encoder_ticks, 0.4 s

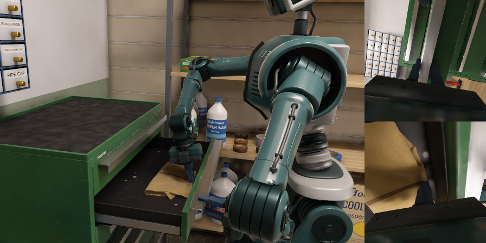R joints 84 22 -122 104 -89 60 -10, 324 -77 775, -23 1 -97, -97 2 23, 0. L joints 29 54 -124 116 -90 -89 33, 253 169 823, 94 -34 0, 0 0 -100, 24. Torso joints 404. Base. Camera 181 932 1265, 17 -95 -26, -98 -19 3
3004,2303,662,3226,1030,2727,1939,0,2377,2660,640,3369,1023,1036,2420,24,404,0,0,2048

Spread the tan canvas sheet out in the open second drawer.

3019,2311,669,3245,1045,2743,1921,30,2377,2661,640,3370,1023,1036,2420,0,403,0,0,2048
